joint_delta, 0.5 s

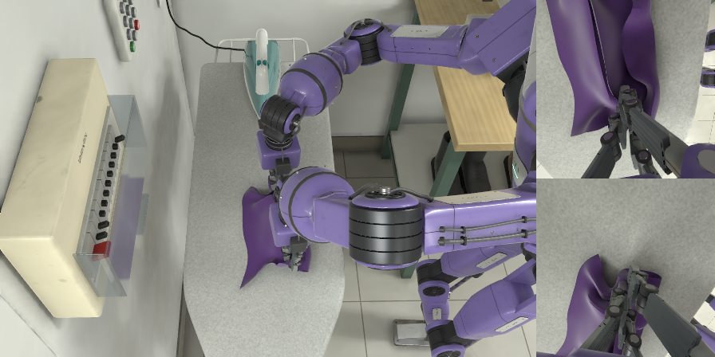R joints 63 50 -46 101 -115 95 134, 548 -143 928, 3 1 -100, -98 -18 -4, 0. L joints 119 45 -123 103 -81 45 -6, 522 57 929, 4 0 -100, -99 -17 -4, 0. Torso joints 506. Camera 568 683 2072, 0 -59 -81, -100 1 -1

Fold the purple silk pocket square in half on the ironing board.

R559521539523491510511500 L597538495524478534524500
